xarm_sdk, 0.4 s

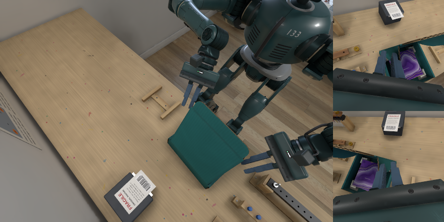R 596 2 227, 64 29 -71, 42 -91 1, 13. L 607 252 224, 61 -37 -70, -51 -86 0, 13. Base. Camera 860 159 710, -35 -33 -88, -75 66 5
right.set_servo_cartesian([596.1, 1.6, 227.1, 179.2, -44.7, 25.2])
right.set_gripper_position(100)
left.set_servo_cartesian([607.3, 251.8, 223.8, 179.9, -45.6, -30.8])
left.set_gripper_position(100)
base.move(0.0, 0.0, 0.0)

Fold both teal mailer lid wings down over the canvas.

right.set_servo_cartesian([592.4, 7.6, 225.0, 179.5, -44.7, 25.4])
right.set_gripper_position(106)
left.set_servo_cartesian([603.8, 246.5, 221.7, 179.5, -45.5, -31.0])
left.set_gripper_position(107)
base.move(0.2, 0.0, 0.0)
